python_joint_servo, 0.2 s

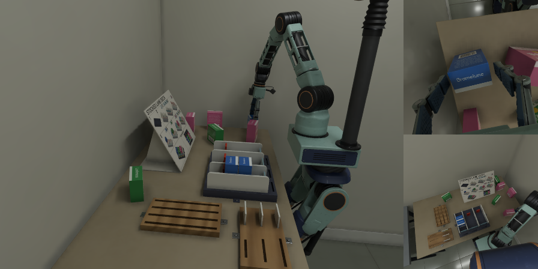R joints 56 32 -14 107 19 43 -90, 241 -435 79, 10 1 -100, -14 99 0, 92. Torso joints 392. Base. Camera 365 1211 570, 10 -93 -35, -99 -11 2
arm.servo_j([0.977, 0.552, -0.248, 1.859, 0.334, 0.749, -1.579])
arm.gripper.move(0.092)
torso.move(0.392)
base.move(0.000, 0.000, 0.000)

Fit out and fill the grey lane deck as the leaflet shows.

arm.servo_j([0.977, 0.553, -0.247, 1.862, 0.335, 0.745, -1.579])
